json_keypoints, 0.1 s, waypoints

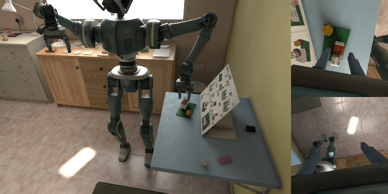R 292 -297 447, 0 0 -100, 0 -100 0, 110. L 195 424 111, 0 0 -100, -28 -96 0, 48. Base. Camera 1246 416 862, -79 -19 -58, -20 98 -4
{"right": {"points": [291.8, -296.9, 566.6, 292.0, -231.8, 446.6, 291.8, -361.8, 446.6]}, "left": {"points": [195.3, 424.2, 231.5, 185.8, 391.9, 111.4, 204.4, 456.8, 111.5]}, "base": [0.0, 0.0, 0.000]}

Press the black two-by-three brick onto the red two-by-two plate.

{"right": {"points": [292.1, -297.0, 566.5, 292.3, -232.0, 446.5, 292.1, -362.0, 446.5]}, "left": {"points": [195.2, 424.4, 232.0, 185.0, 392.1, 112.0, 204.3, 456.9, 112.0]}, "base": [28.1, 12.3, 0.000]}
